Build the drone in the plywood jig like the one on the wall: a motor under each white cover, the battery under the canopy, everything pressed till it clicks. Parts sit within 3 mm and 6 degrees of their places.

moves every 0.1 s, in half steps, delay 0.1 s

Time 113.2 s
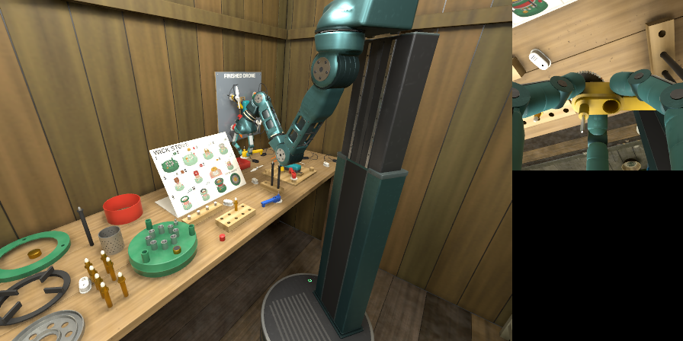C523 R495588510500600500600500494026t500479652i518510652m481511652e538574467

Ri489497496 B500500443
Ri489497496 B500500453
Ri489498496 B500500466
Ri489498496 B500500480
R497500497i489498496
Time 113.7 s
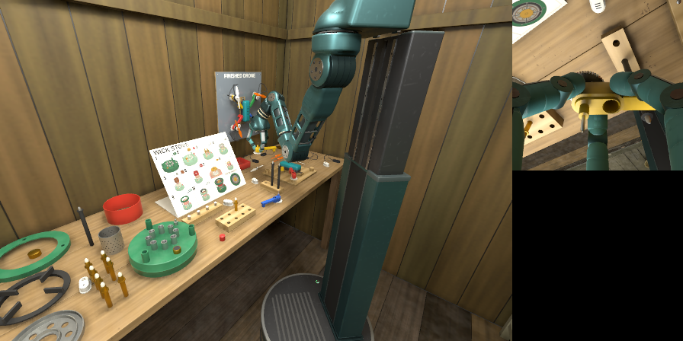C523 R508588522500600500598500479026t500479652i518510652m481511652e543574473

Ri489498496
Ri489498496
Ri489498496
Ri489498496
Ri489498496
Ri489498496
Ri489498496
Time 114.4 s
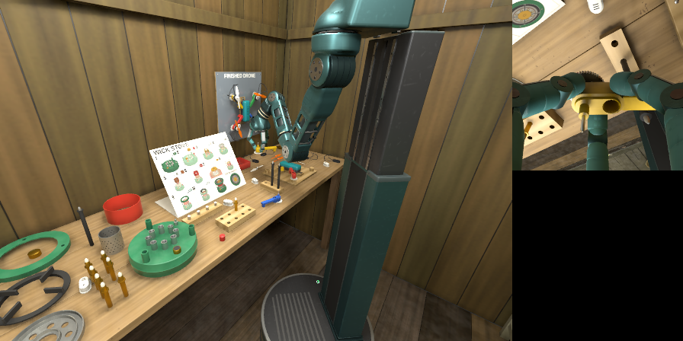C523 R508588522500600500598500479026t500479652i518510652m481511652e543574473

Ri489498496
Ri489498496
R502504505500502500500t499506498i489498496
R509516521500504500500i489498496
R517530539500508500500i489498496
R523540556500510500500t499507497i489498496m512492494
R530550570502512501500t499507497i489498496m512492494
R534560582502514501500t499507497i489498496m512492494
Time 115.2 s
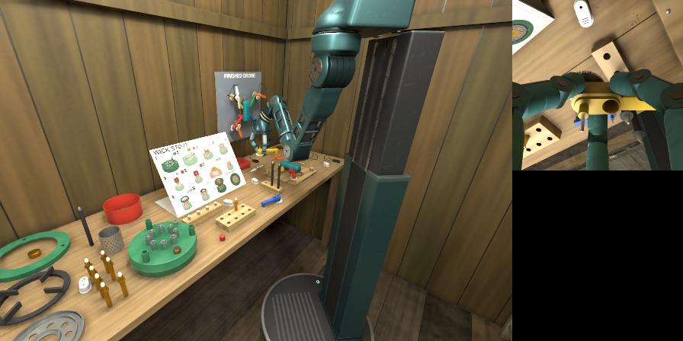C523 R512595532500600499596499472026t500479652i518510652m481511652e546574475

R538566588502514501500i489498496
R541568592502514501500i489498496
R538566588502512501500i489498496m512492494
R533558580503510499500i489498496
R528550565503508499500i489498496m512492494
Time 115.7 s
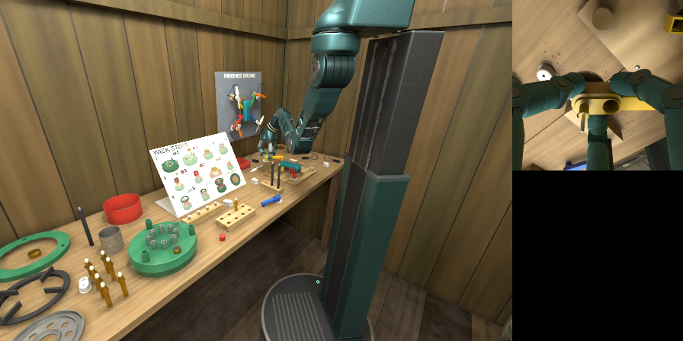C523 R522613555500600499592500461026t500479652i518510652m481511652e550567486

R520544547502506501500i489498496m512492494
R512532530i489498496m512492494
R506516513i489498496m512492494
Ri489498496m512492494
Ri489498496m512492494
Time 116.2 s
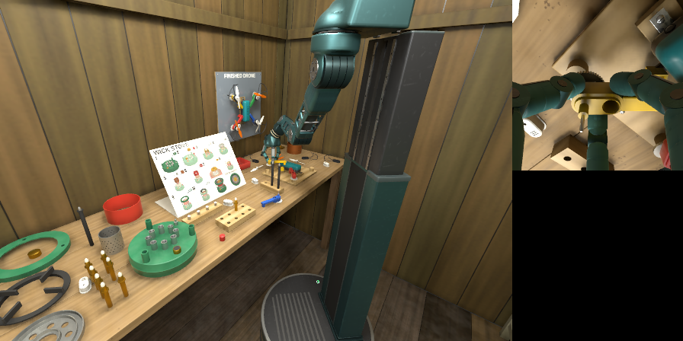C523 R526622565500600499590500457026t500479652i518510652m481511652e551563492

Rt499506497i490498496m512492494
R496502499i490498496m512492494
R484508496i490498496m512492494
R478514496t499506498i490498496m512492494
R486514497t499506498i490498496m512492494
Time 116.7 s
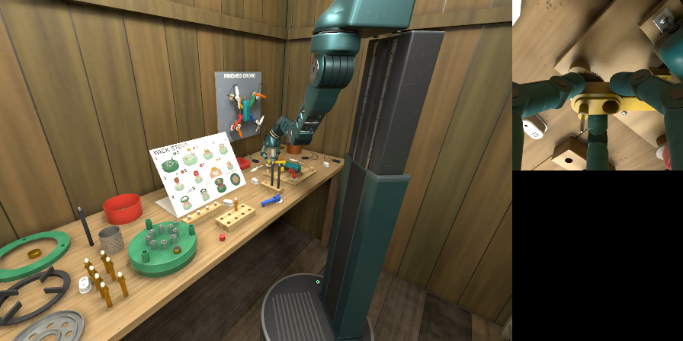C523 R524623564500600500590500457026t500479652i518510652m481511652e550563491

R496514499t499506498i490498496m512492494
R500518500i490498496m512492494
R500518500t499506498i490498496m512492494
R500508500i490498496m512492494
Rt499507497i490499496m512492494
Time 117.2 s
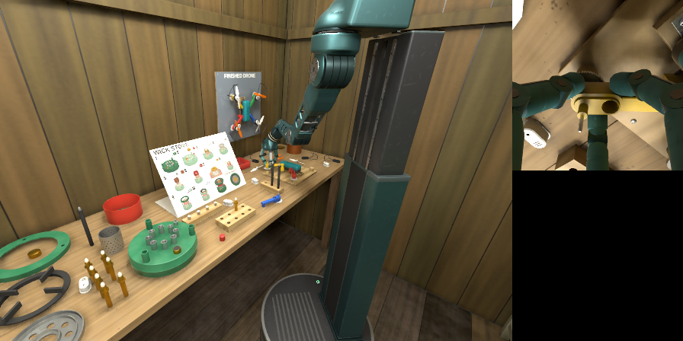C523 R523627564500600500590500457026t500478652i518510652m481511652e549563491

Rt499507497i490499496m512492494
Rt499507497i490499496m512492494
R502502501t499507497i490499497m512492494
R502506501t499507497i490499497m512492494
R500506500t500504498i494499498m507495496
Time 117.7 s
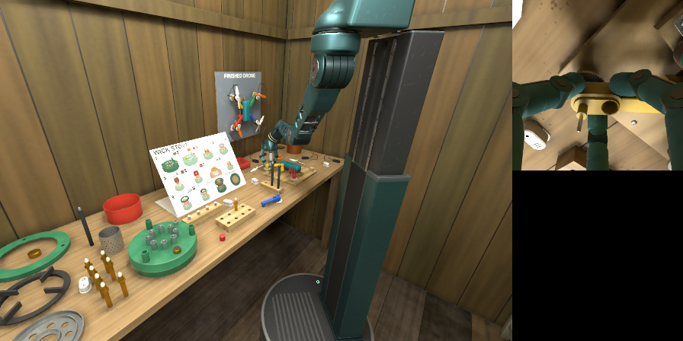C523 R523628564500600500590500457026t500479652i518510652m481511652e549563491

Rt500501500i499500500m501499500
Rt500499500i501500500m499500500
Rt500499500i501501500m499501500
Rt500498500i502501500m499501500
Rt500497500i503502500m498501500
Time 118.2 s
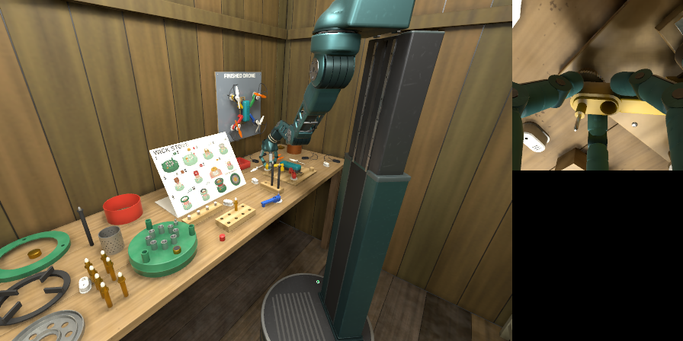C523 R523628564500600500590500457029t500477652i519511652m479512653e549563491

Rt500494500i506504500m495503500
R500500500
Rt500496500
R500500500i502501501
R500496500
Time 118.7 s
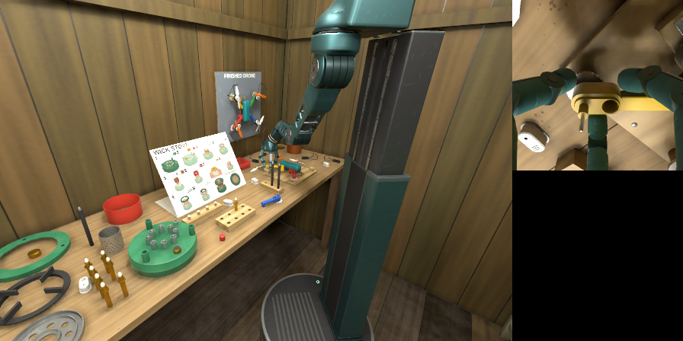C523 R523628564500600500590500457042t500470652i525514652m474515653e549563492

R500484500
R501474498
R501472498
R509478499498502499500
R532488502498512499500
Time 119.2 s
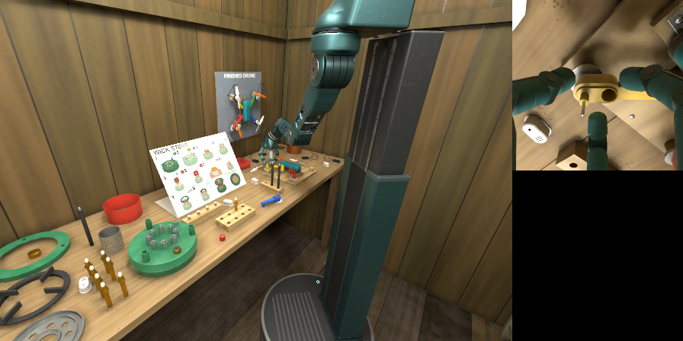C523 R523623564500600500590500457043t500470652i526515653m474515653e550563491

R551496503500520500500
R558502501502522501500
R556502501502522501500t500504500i495497500m505497500
R555500502501524498500t500505500
R547502501501520498500t500505500i495497500m505497500
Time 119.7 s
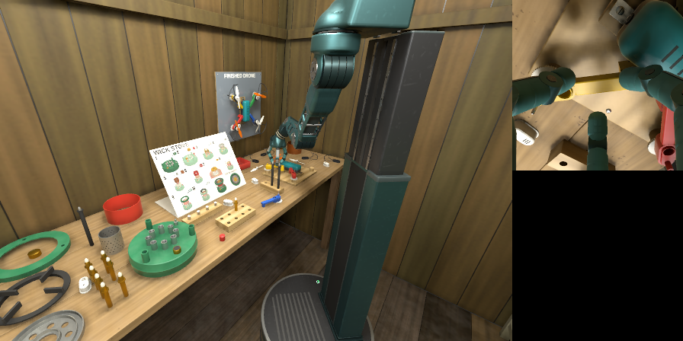C523 R537622564500600500581500441039t500472652i524514653m476514653e556567487

R523502501t500505500i495497499m505497499
R506500500500502500500t500505500i495497500m505497500
Rt500505500i496498500m505497500
Rt500505500i496498500m504497500
Rt500505500i495497500m505497500
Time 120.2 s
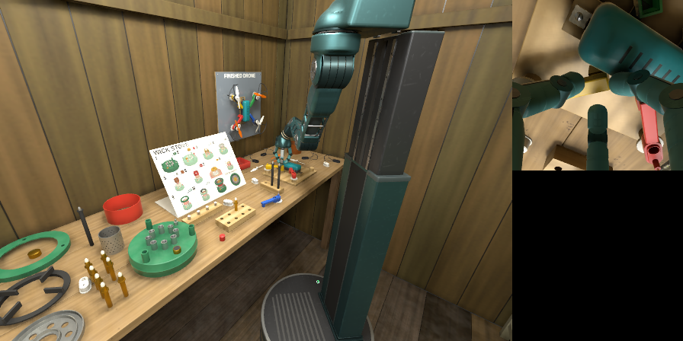C523 R542623564500600500577500436022t500480652i516509653m483510653e557567487

Rt500505500m505497500
Rt500505500i495497500m505497500
Rt500505500i495497500m505497500
Rt500505500
Rt500503498i495497497m505497497
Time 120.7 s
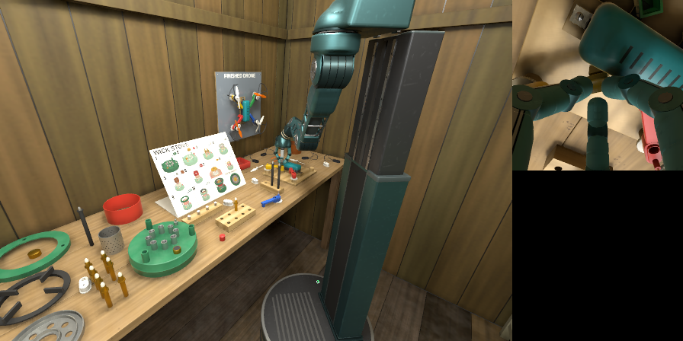C523 R542623564500600500577500436006t500488652i510506653m490506653e557567487

Rt500502500i499500500m501499500
Rt500504500i496498500m504498500
Rt500503501
Rt500504500m504498500
Rt500503499i496497498m505497498
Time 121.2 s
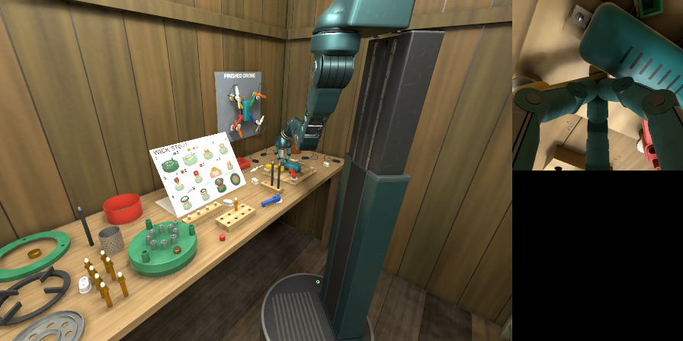C523 R542623564500600500577500436000t500491653i507504654m493504654e557567487

R500502500t500505497i493496496m507496496
R500510500
R500516500t500505498
R500520500
R501524498
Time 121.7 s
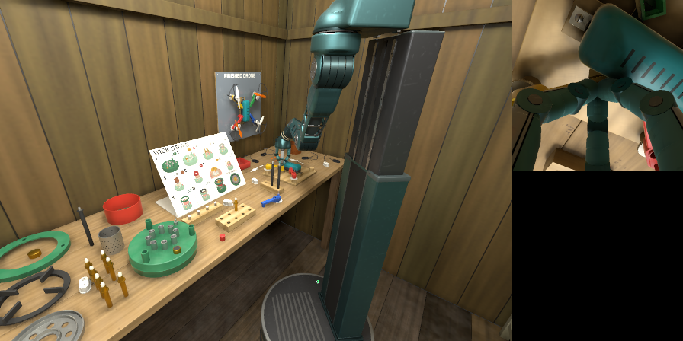C523 R542624564500600501577501436000t500492653i506504653m493504653e557567487

R501532498
R501536498t500507496i491495495m509495495
Rt500510495i487492493m513492493
hold
Rm513492493
hold
R500526500t500508495i488493493m512493493
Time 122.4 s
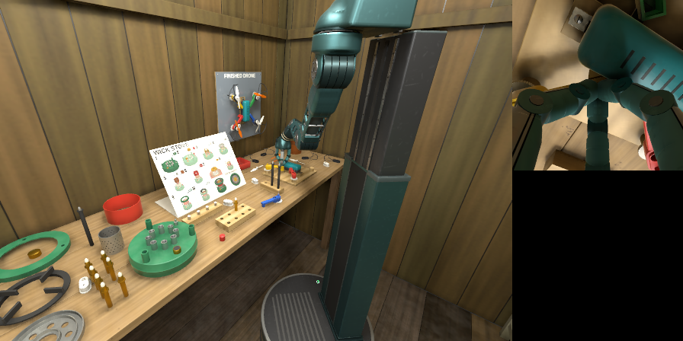C523 R542625564500600502577501436000t500493652i506504652m494504652e557567487

R500508500t500501497i496498496m504498496
R496482494t500492499i506504499m494504499
R488450487t500488500i511507500m489506500
R478428470500496500500t500489501m490506501
R461428446500492500500
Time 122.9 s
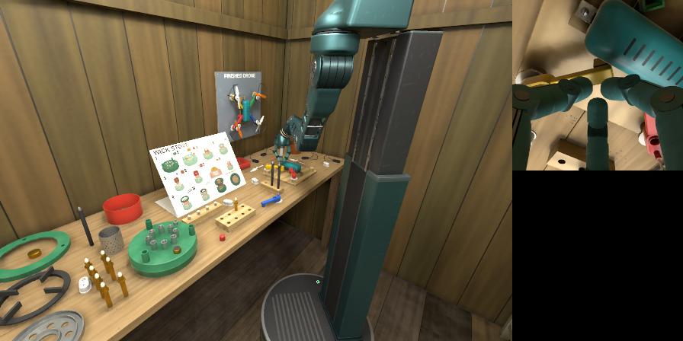C523 R539616561500600500578500437018t500482652i515508652m486508652e556569485

R446436431500490500500
R433450420498488499500
R428466415498486499500
R426478410498482499500
R424488405497480501500
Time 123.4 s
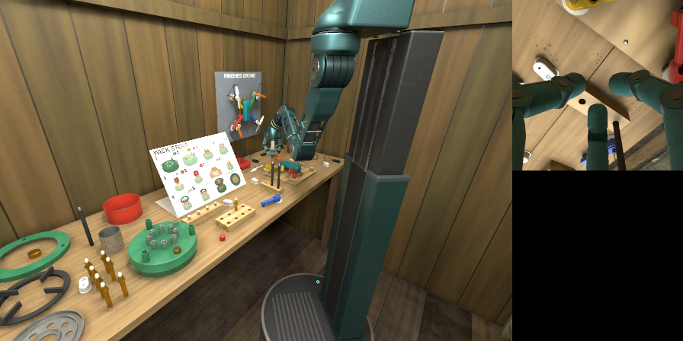C523 R521603540501600501585500447023t500480652i517510652m483510652e550576472

R424496405497480501500
R425500408498478499500
R424502410500476500500
R424502410499476502500
R425502408497474501500
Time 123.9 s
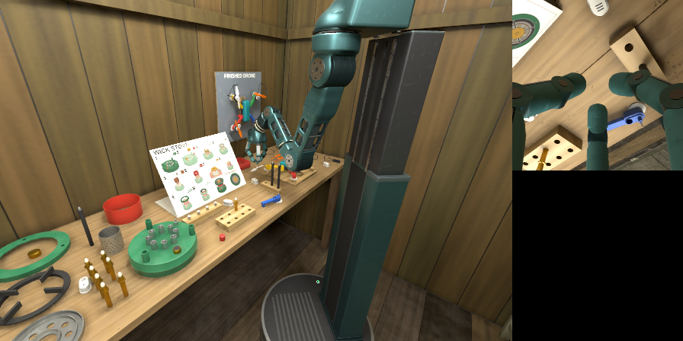C523 R500603514500600501594500466023t500480652i517510652m483510652e545580459

R425500408497474501500
R425500408498472499500
R424500410500472500500
R424502410499472502500
R425502408497472501500
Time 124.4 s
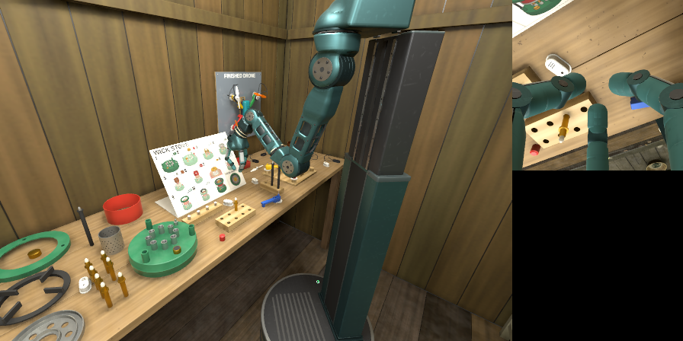C523 R480603489501600501600499492023t500480652i517510652m483510652e539581451

R425500408497472501500
R424500410499474502500
R424504410499476502500
R425510408497476501500
R426518410497478501500
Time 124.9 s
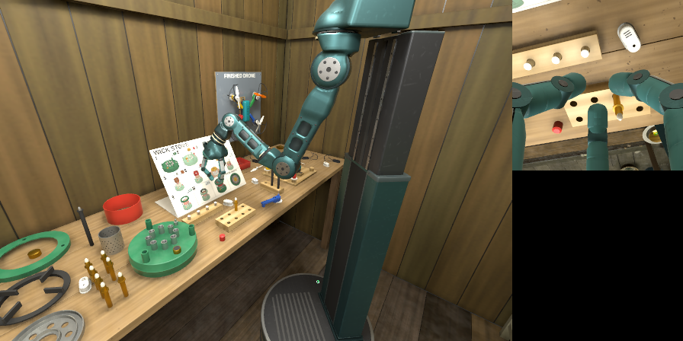C523 R459604463501600501599499517023t500480652i517510652m483510652e529579446

R429530414499480502500
R433542420499482502500
R440552429499486502500
R451558444499490502500
R466556461499492502500
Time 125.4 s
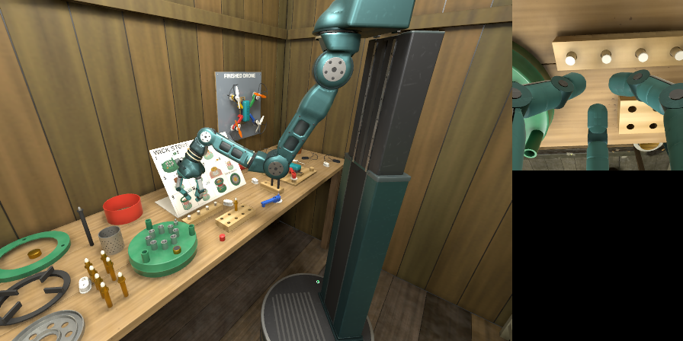C523 R442616442501600501595499532023t500480652i517510652m483510652e521576440

R481552477
R489540489
R496520499499500502500
R499506502
hold
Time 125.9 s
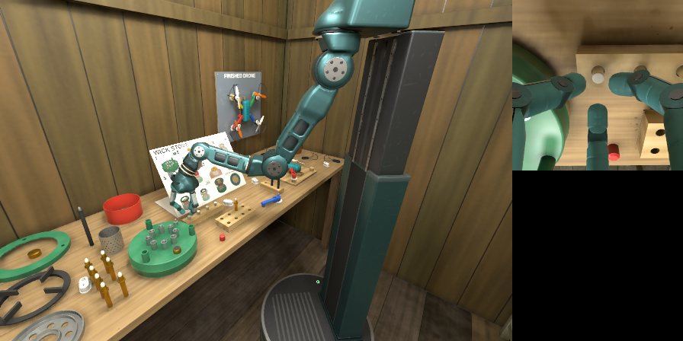C523 R439625439500600500594500534023t500480652i517510652m483510652e520576439

hold
R499514504
R497528503
R497532503
R497528501
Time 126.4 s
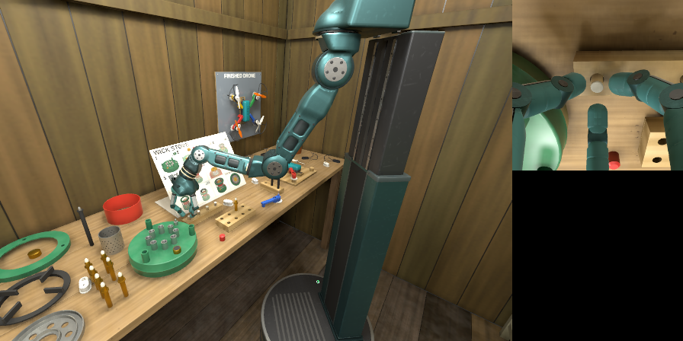C523 R438629439500600500594500534023t500480652i517510652m483510652e520576439

R500516500
hold
hold
R500500500t500502500i498499500m502499500
Rt500504500i496498500m504498500
Rt500504500m504498500
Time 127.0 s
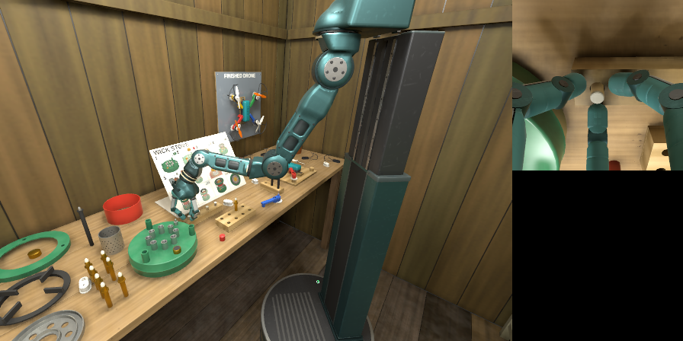C523 R438632439500600500594500534020t500481652i516509652m484509653e520576439

Rt500504500i496498500m504497500
Rt500504500i496498500m505497500
Rt500504500i496498500
Rt500504500i496497500m505497500
Rt500499500i499500499m501499499
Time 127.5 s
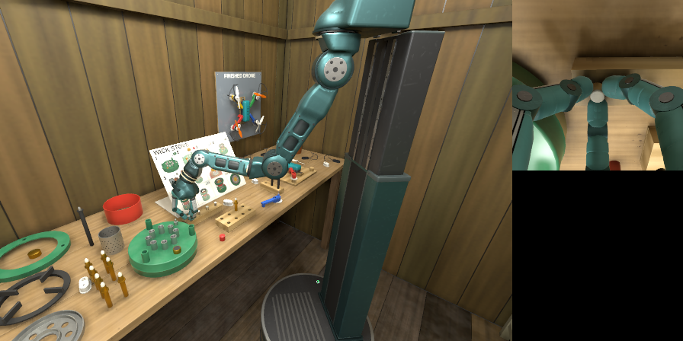C523 R438631439500600500594500534009t500487653i511507653m489506653e520576439

Rt500503498i495497497m506497496
Rt500505497i493496496m508495495
Rm507496496
hold
hold
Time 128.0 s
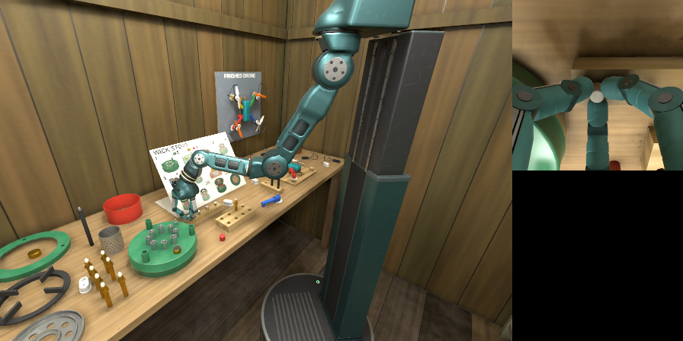C523 R438632439500600500594500534008t500487652i510506652m490506652e520576439

R500478500t500504498i495497497m505497497
R502454501t500503499i496498498m504497498
R505434509500502500500
R514420519500504500500
R528412539500510500500i496497498
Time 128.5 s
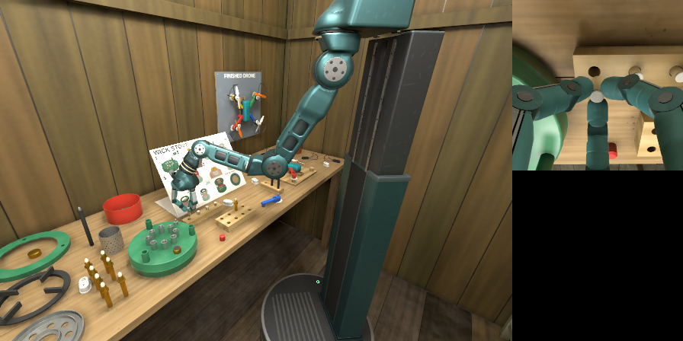C523 R440618441500600500594500533008t500487652i511506652m490506652e520576439

R543414560501516498500t500504498i495497497m506496497
R554422575499520497500t500505498i494496497m506496497
R561432585499524497500m507496497
R565442590501528498500i494496497
R566450595501530498500
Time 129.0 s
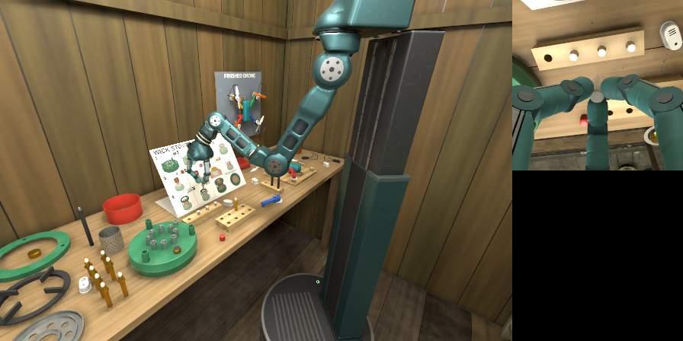C523 R454597462499600500599501513008t500487652i511506652m490506653e524577446

R569460598501532498500
R570468599501534498500
R572478602501534498500
R573486604501536498500
R573492604501536498500
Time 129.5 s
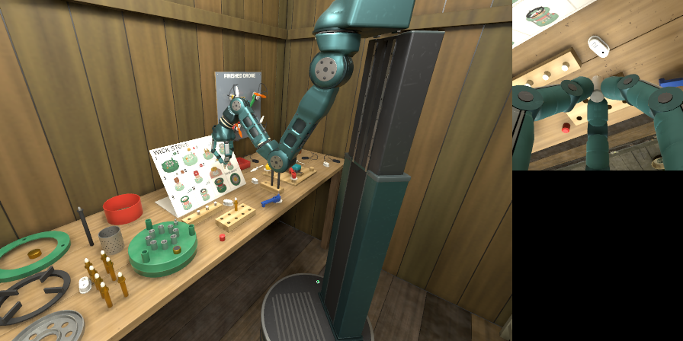C523 R474589489500600500598500481008t500487652i511506652m490506653e530577457

R573496602500536500500
R573498602500536500500
R573500602501536498500
R572502602501534498500
R571502603503534499500
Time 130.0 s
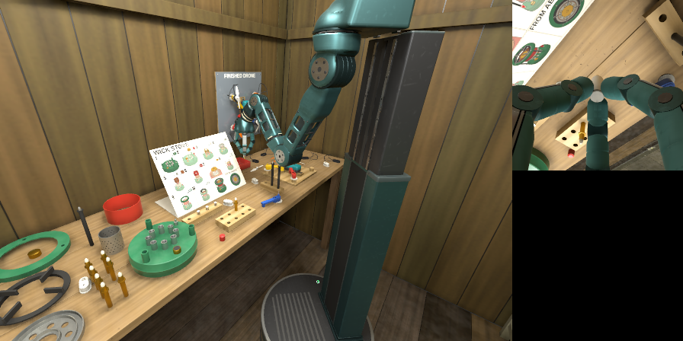C523 R494589517500600499586500449008t500487652i511506652m490506653e536575468

R572506602503532499500
R572512602503530499500
R570524599501528498500
R569534596500526500500i495495497m506495496
R564548592502522501500
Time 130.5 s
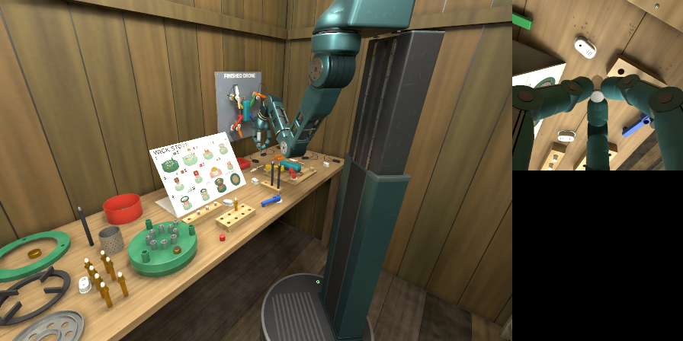C523 R513594545500600499568499427008t500487652i511506652m490506653e543571479

R559558584503520499500i495495497m506495496
R548564569503516499500i495495497m506495497
R536564551503512499500i495495497m506495497
R522558532i495495497m506495497
R509550516502502501500t500505497i495495497m506495496
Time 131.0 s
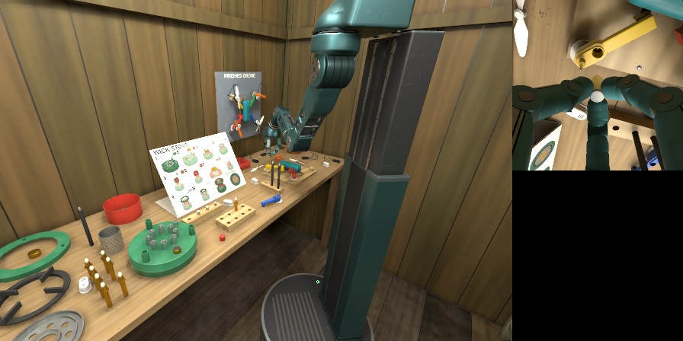C523 R526610562500600499558499419008t500487652i511506652m490506653e548568485

R502530505i495495497m506495496
Ri495495497m506495496
Rt500505498i495495497m506495497
Ri495495497m506495497
Ri495495497m506495497
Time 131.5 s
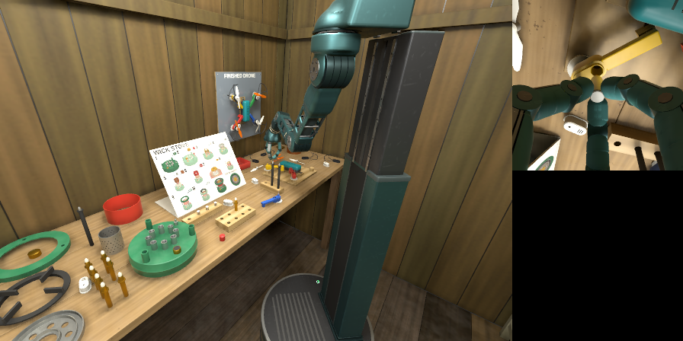C523 R526614563500600500558500418008t500487652i511506652m490506653e549568485

Ri495495497m506495496
R498506499503500499500i495495497m506495496
R499518497503500497500i495495497m506495496
R499522497503500497500i495495497m506495497
R498516499i495495497m506495497
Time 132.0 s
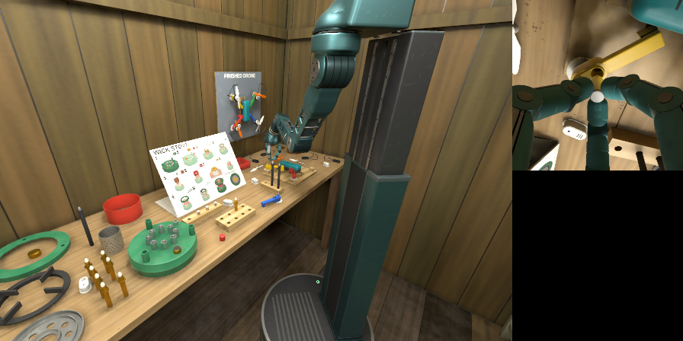C523 R526617562501600502558500418008t500487652i511506652m490506653e548569483

R500514500i495495497m506495497
R500516500i495495497m506495496
R500512500i495495497m506495496
Ri495495497m506495496
Ri495495497m506495497
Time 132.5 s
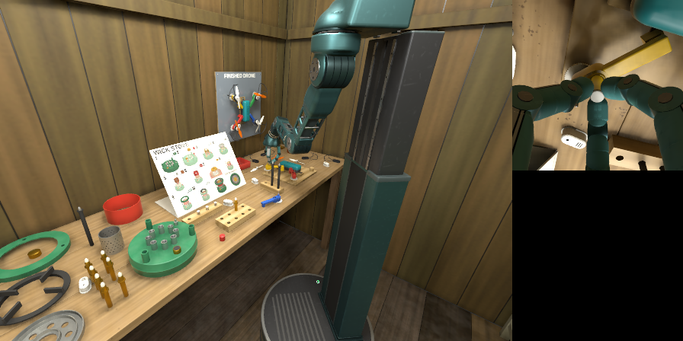C523 R526620563501600502558501418008t500487652i511506652m490506653e548569483

R501500498i495495497m505495497
Ri495495497m505495497
R500504500i495495497m506495496
R500510500i495495497m506495496
R500514500i495495497m506495496
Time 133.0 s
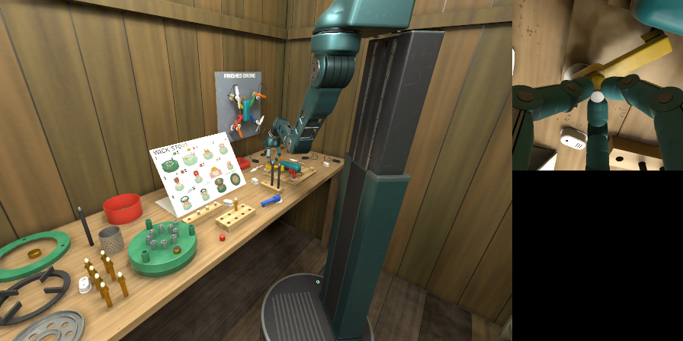C523 R526622562501600502558501418008t500487652i511506652m490506652e548570483

R500516500i495495497m505495497
R500512500i495495497m505495497
Ri495495497m505495497
Ri495495497m505495496
Ri495495497m505495496
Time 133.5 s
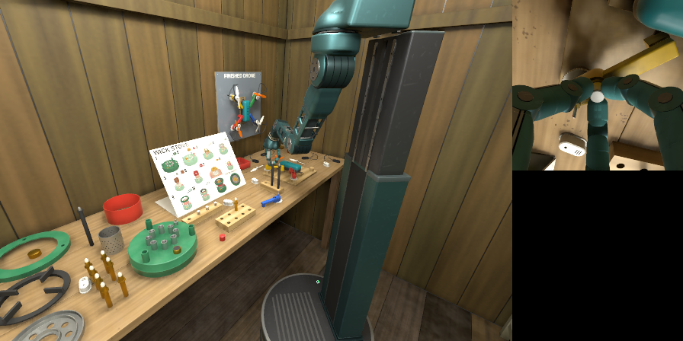C523 R526624563501600502558501418008t500487652i511506652m490506652e548570482

Ri495495497m505495497
R500500500t500503499i498497499m503497499
Rt500499500i499500500m500500501
Ri501500500m499500500
Rt500498500i501501500m499501500
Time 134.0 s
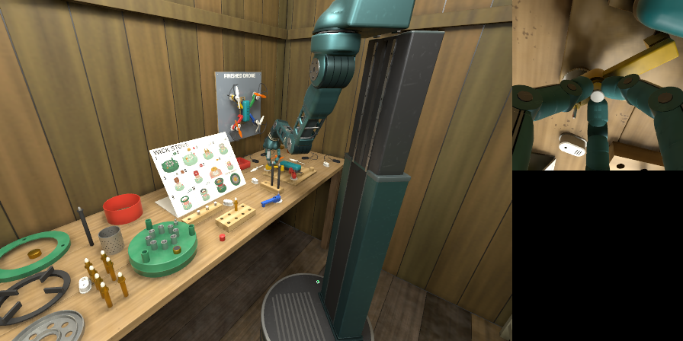C523 R526624563501600502558501418010t500486652i511507653m489507653e548570482

Rt500498499i502501499m498501499
Rt500498500i502501500
Ri502501500m497502500
Ri502501500
R500488500t500496500i504502500m496503500
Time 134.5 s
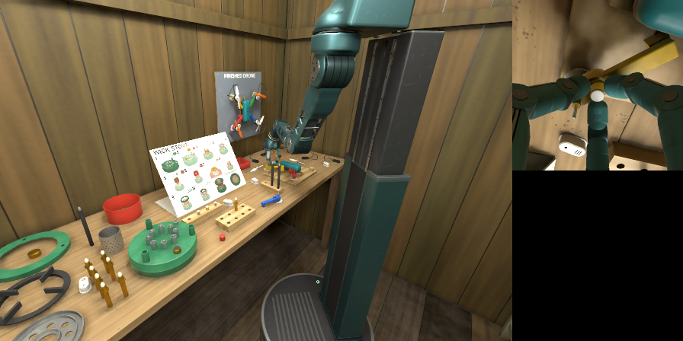C523 R526624563501600502558501418016t500483652i514508652m486508653e548570482

R500466500i504502500
R492452488500498500500
R477448465498494499500
R459458441498486499500
R442476419500480500500
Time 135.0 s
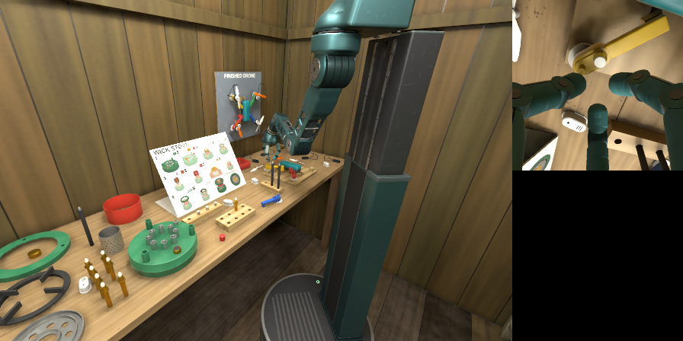C523 R521613556501600502562501422023t500480652i517510652m483510652e547572479

R431492404500476500500
R428498398498472499500
R428500398497470501500
R429502398497468501500
R429502398498468499500
